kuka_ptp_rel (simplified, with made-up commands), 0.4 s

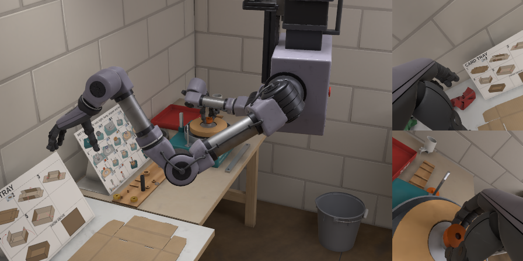R joints 22 28 66 -10 -98 101, 442 -610 171, 0 0 -100, -42 -91 0, 34, tips 13 21 124, 23 70 125, 5 71 125, -11 40 65, -27 38 58. L joints 54 27 96 28 -112 3, 593 425 527, 0 0 -100, -100 0 0, 96, tips 15 12 123, 26 -105 124, 5 -106 125, -16 -106 122, -40 -102 103. Torso joints 663. Base. Camera -54 1637 1202, 22 -88 -43, -97 -23 -1

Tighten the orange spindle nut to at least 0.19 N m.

R: PTP_REL {A1 9.51, A2 -1.47, A3 -14.13, A4 0.32, A5 -5.75, A6 15.77}
R: GRIP(17.7)
R: SET_thumb({thumb_x 2.4, thumb_y 7.0, thumb_z -2.7})
R: SET_index({index_x -0.1, index_y -5.7, index_z -1.5})
R: SET_middle({middle_x 0.0, middle_y -6.1, middle_z -2.4})
R: SET_ring({ring_x -0.1, ring_y 0.1, ring_z -2.4})
R: SET_little({little_x -0.1, little_y 0.0, little_z -2.9})
L: PTP_REL {A1 -0.08, A2 0.12, A3 0.10, A4 0.11, A5 -0.04, A6 0.03}
